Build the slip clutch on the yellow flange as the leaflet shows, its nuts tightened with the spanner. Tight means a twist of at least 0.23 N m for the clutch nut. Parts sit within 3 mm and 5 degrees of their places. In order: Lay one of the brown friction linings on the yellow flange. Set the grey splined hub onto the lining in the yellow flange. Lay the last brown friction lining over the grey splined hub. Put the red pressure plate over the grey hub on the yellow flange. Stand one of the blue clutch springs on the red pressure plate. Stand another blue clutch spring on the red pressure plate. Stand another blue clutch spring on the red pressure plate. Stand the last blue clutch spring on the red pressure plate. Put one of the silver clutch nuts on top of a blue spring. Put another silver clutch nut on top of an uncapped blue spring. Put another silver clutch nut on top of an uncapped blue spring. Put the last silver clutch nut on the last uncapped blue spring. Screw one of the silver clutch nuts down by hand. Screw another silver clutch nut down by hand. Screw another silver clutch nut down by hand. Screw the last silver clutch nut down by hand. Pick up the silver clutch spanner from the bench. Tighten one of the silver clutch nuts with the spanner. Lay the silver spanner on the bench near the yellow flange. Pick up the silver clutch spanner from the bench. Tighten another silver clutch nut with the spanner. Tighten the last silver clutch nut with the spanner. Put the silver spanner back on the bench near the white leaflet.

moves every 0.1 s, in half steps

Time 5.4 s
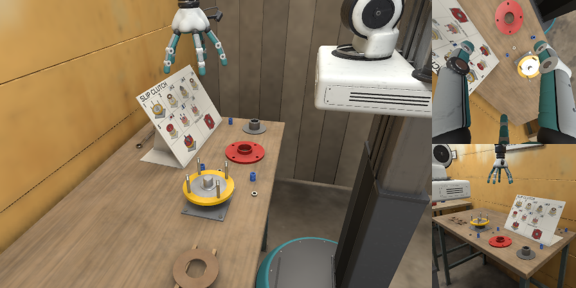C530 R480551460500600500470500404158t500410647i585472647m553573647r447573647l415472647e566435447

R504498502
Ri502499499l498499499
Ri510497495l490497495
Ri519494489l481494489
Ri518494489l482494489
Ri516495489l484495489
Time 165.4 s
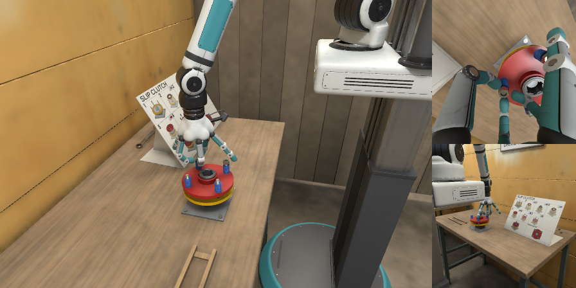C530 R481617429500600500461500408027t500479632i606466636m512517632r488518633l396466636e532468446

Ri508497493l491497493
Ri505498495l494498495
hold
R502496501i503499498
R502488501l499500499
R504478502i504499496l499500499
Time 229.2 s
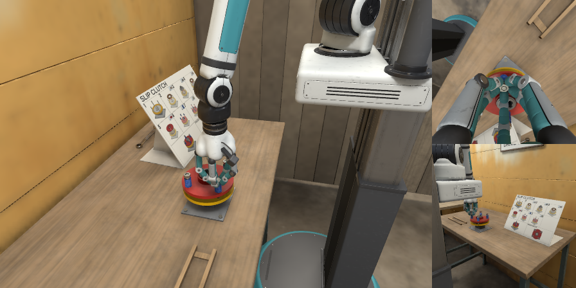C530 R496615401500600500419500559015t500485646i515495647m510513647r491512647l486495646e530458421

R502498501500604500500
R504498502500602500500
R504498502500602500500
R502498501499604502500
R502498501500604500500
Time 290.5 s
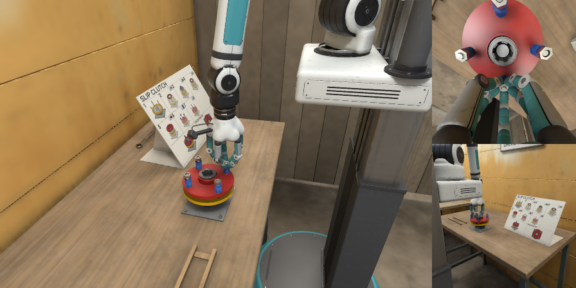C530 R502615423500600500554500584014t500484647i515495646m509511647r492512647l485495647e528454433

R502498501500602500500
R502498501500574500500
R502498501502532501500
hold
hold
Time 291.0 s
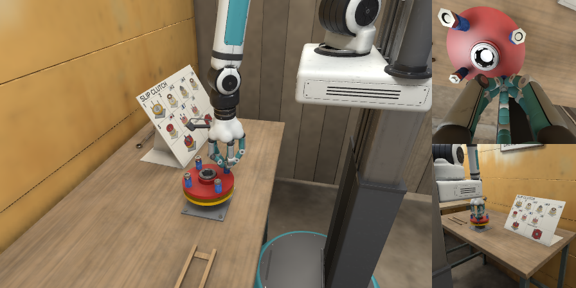C530 R502615423500600500585500553014t500484647i515495646m509511647r492512647l485495647e528455432

hold
Rt500502499i498501499m498498499r501497499l504501498
Rt500501500i499500500m500499500r500499500l501500500
Rt500499500i501500500m501500500r500501500l499500500
Rm500501500r499500500
Rt500499500i501499500m501501500r499501500l499499500
Rt500498500i502499500m501501500l499499500
Rt500496500i504499500m502503500r497503500l496498500
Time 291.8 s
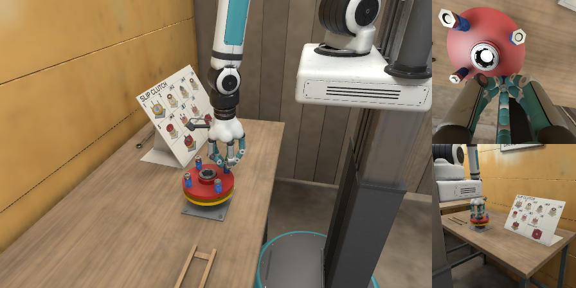C530 R502615423500600500584500554018t500482647i516494647m510513647r491514648l483494648e528454432

Ri503499500l497499500
Rt500498500m502503500
Rr499501499l500500499
R504498502500484500500t500501499m500501499
R504498502498444499500
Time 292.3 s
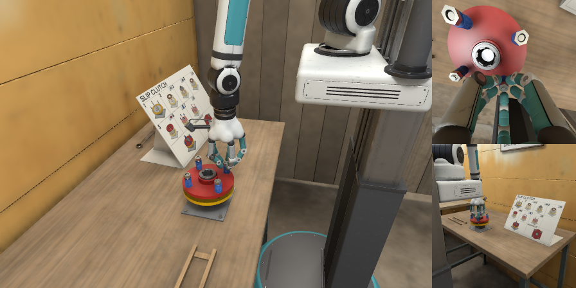C530 R502615423500600500578500562024t500480647i519494647m512516647r488516647l481493647e528454432

R502498501498412499500
R502498501500400500500
R504498502500396500500
R504498502500396500500
R502498501499398502500
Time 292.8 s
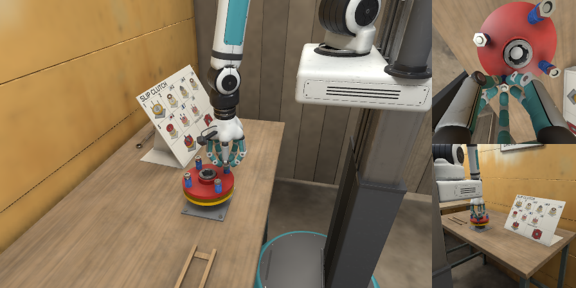C530 R502615423500600500495500600024t500480646i519494647m512516646r488516647l481493647e528454432

R502500501499418502500
R502500501500458500500
hold
R502498501500498500500
R504498502
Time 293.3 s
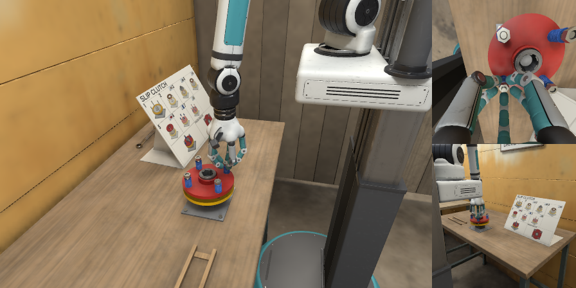C530 R502615423500600500467500594024t500480646i519494647m512516646r488516647l481493647e528455432

hold
Rt500502500i497501500m499498500r502497500l503501500
Rt500504500i495502500m497497500r503496500l504502500
Rt500504500r503496500l505502500
Rt500504500i495502500m497496500r503496500l505502500
Rt500499500i500500499m497496500r503496500l505502500
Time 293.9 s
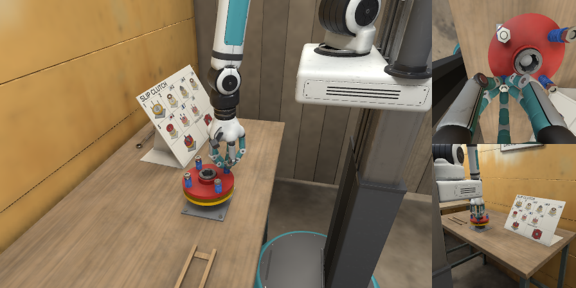C530 R502615423500600500467500594016t500483647i516495647m509513647r491513647l485495647e528455432

Rt500501500i498501499m500499500r501499500l501500500
Rt500504498i493502496m497496497r503495496l506502496
Rt500509495i487504493m494492493r506492493l510503493
R502498501500520500500t500508496i488504494m494492494r505492494l510503494
R502498501500560500500i489503494m495493495
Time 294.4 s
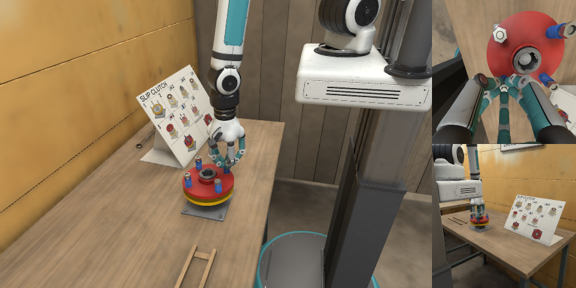C530 R502615423500600500478500598013t500484646i514495647m509512646r492512646l486497646e528455432

R502496501500590500500l509501495
R502496501500602500500i490503495
R502498501499604502500i489504494m493493495r504491495l511500494
R504498502499604502500i490506494l512499494
R504496502500602500500t500507496m492494495r503489494l513498493
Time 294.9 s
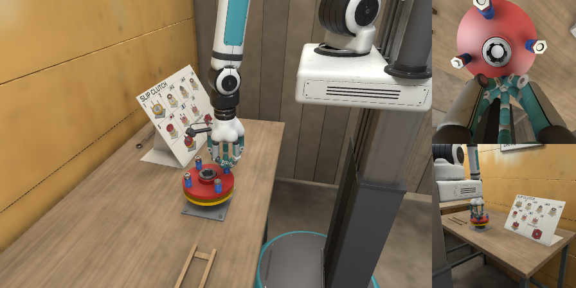C530 R502616423500600500567500574013t500485646i513494646m510510646r494513646l485497646e528455432

R502496501500580500500i490507494l514498493
R502498501500540500500m491495495r502488494
Ri490508494m490495495l515497493
Rt500508496i489508493m489494494r503487493l516498492
Ri489508493r503486493l516498492
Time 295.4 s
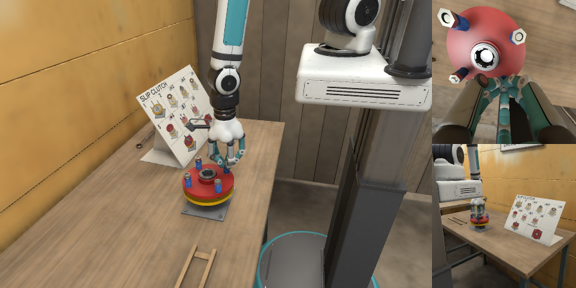C530 R502616423500600500584500554012t500485646i513495646m509511646r493512646l485496647e528455432

Rt500505498i494504497m494496497r502492497l509499496
Rt500501500i499500500m500499500r501499500l501500500
Rt500499500i500499500m501500500r500501500l499500500
Ri501499499m501501499
Rt500499499r499501499l499499499
Rt500499499i501500499m500501499
Rt500495499i504499500m503504500r497503499l496498499
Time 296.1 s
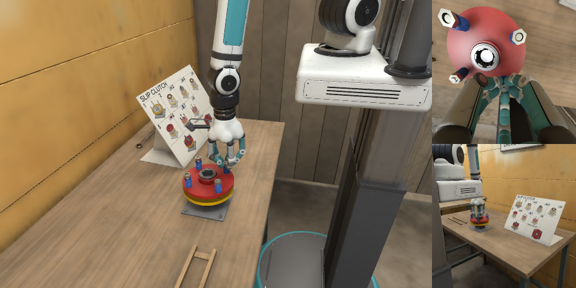C530 R502615423500600500584500554017t500483646i515494646m510512645r492514646l483496647e528455432

Rt500495500i506499500m503505501r495505500l495497500
Rt500496501r495504501
Rm501503501l498498501
Ri502500501m500502501
hold
hold
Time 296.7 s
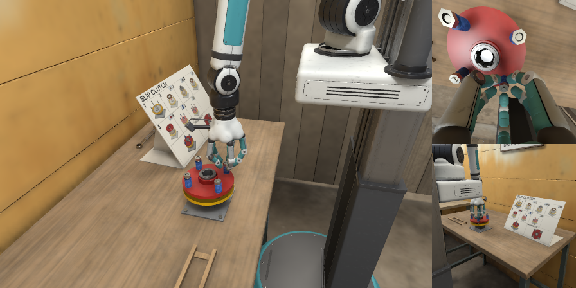C530 R502615423500600500584500554028t500478647i521493647m513518647r487518647l479493647e528455432

R504494502500484500500t500499500m501501500
R504490502500464500500l499500500
R504486502500446500500
R502484501500430500500
R502480501500414500500
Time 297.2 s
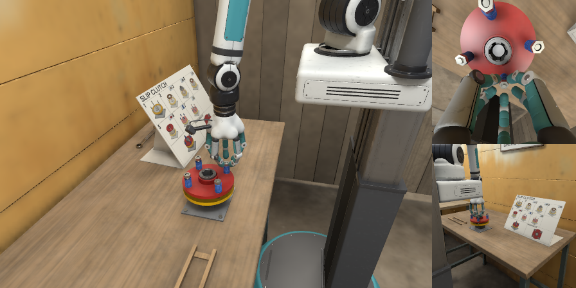C530 R502613423500600500551500586030t500477647i522493647m514518647r487518647l478493647e530453433

R502478501500404500500
R498480504500400500500
R494482503500400500500
R490484506498400499500
R485486506498400499500
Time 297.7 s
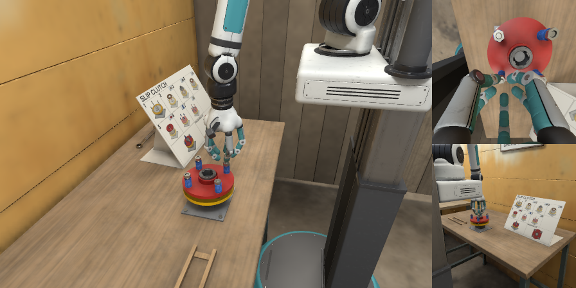C530 R500608423500600500460500592030t500477647i522493647m514518647r487518647l478493647e533450435

R485490508500402500500
R485494508500402500500
R483494507500400500500
R483494507500400500500
R483496507500400500500
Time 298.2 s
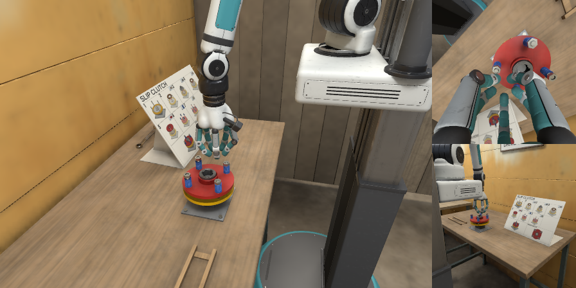C530 R495607425500600500403500522030t500477647i522493647m514519647r487518647l478493647e533450437

R482498508500400500500
R484498509500400500500
R485498508500400500500
R483498507499400502500
R483498507500402500500
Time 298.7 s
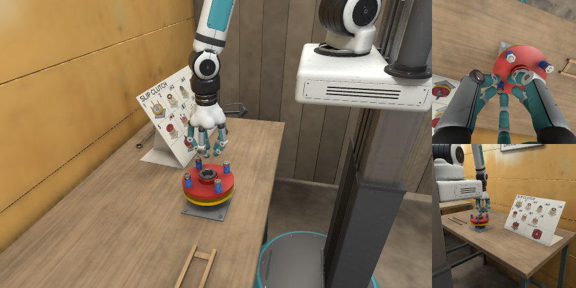C530 R489606426500600500425500434030t500477647i522493647m514519647r487518647l478493647e531451438

R485498508500402500500
R483500507500400500500
R483500507500400500500
R485502508500400500500
R484504509500400500500
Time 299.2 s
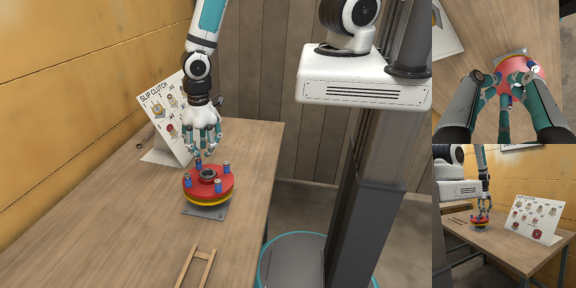C530 R484607428500600500509500400030t500477647i522493647m514518647r487518647l478493647e528453439

R485506508500400500500
R485508506499398502500
R490512506499396502500
R495516504500396500500
R499518502500398500500
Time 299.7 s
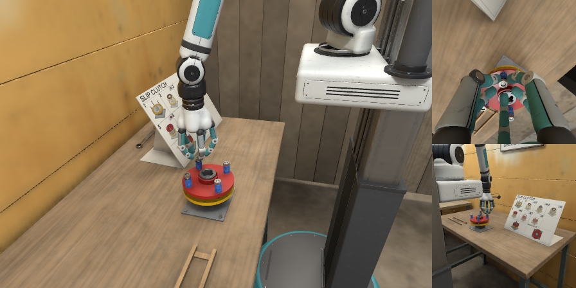C530 R481611429500600500587500451030t500477647i522493647m514518647r487518647l478493647e524456439

R502518501500404500500
R504516502499414502500
R502508501499446502500
R504502502500480500500
hold
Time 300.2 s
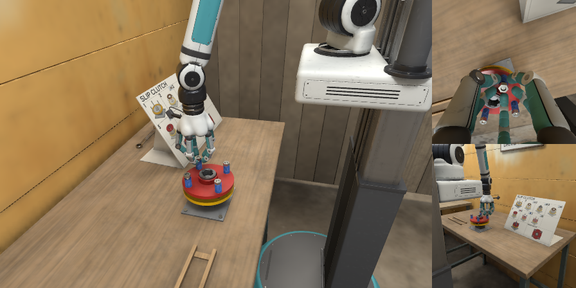C530 R481614429500600500600500500030t500477647i522493647m514519647r487518647l478493647e522459439

hold
Rt500501500i498501500m499499500r501498500l502500500
Rt500505500i495502500m497496500r503496500l505502500
Ri495502500r503495500l506502500
Rt500505500i494502500m496496500r503495500l506502500
Rt500505500i494502500m496496500r503495500l506502500
Rt500505500i494502500m496496500r503495500l506502500
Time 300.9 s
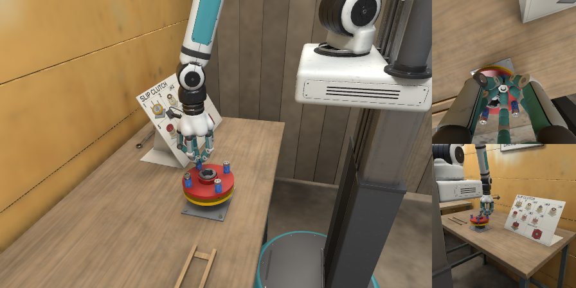C530 R481614429500600500600500500018t500483647i515495647m510514647r490513647l484495647e522459439

Rt500501499i494502499m497495499r502497499l502500499
Ri499500499r501499499
Rt500504498i493502496m497495497r504494496l507502496
Rm498497498r504495497
R502498501500504500500i494502497
R502498501500538500500m498497498
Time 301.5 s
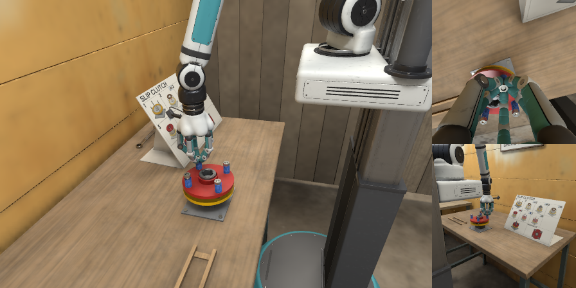C530 R481614429500600500600500498015t500484647i514495648m508512647r491512647l485495647e522459439

R504498502500580500500
R504498502500600500500
R504498502500602500500
R504498502500604500500
R502498501502604501500
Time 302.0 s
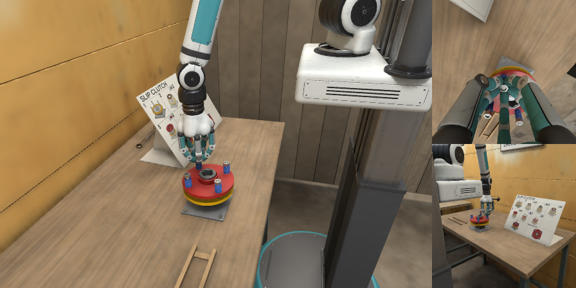C530 R481614429500600500563500423015t500484647i514495648m509512647r492513647l485496647e522459439

R502498501502604501500i494503497r502494497l507500497
R504498502500604500500
R503498504499604502500
R503498504500602500500
R504498502500602500500
